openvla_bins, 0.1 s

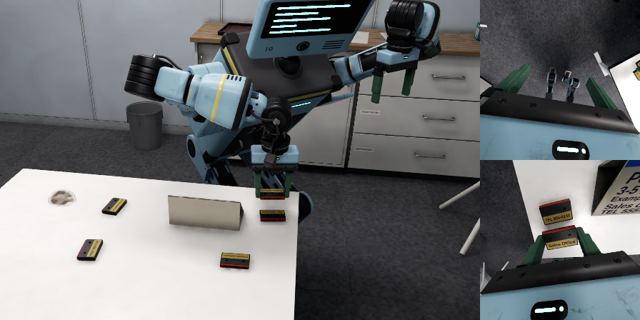R 81 80 1142, -2 89 46, -100 0 -4, 61. L 407 -176 1232, -2 89 46, -84 24 -49, 110. Camera 652, 2 -89 -46

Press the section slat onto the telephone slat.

128 128 128 128 128 128 107 128 128 128 128 128 128 255
